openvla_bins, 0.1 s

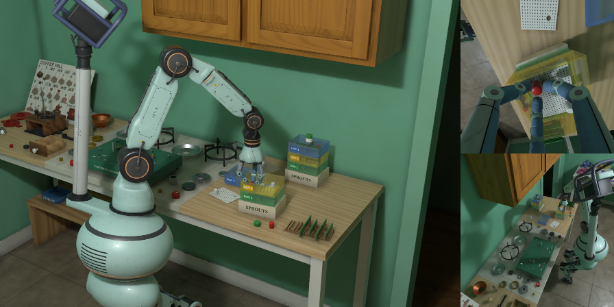R 81 104 2210, 0 91 40, 97 -10 21, 22, tips 0 -19 147, 17 9 147, -17 10 147. Base. Camera 1116, 0 -91 -41

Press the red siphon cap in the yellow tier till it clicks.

128 125 126 128 128 128 22 128 128 128 128 128 128 128 128 128 128 128 128
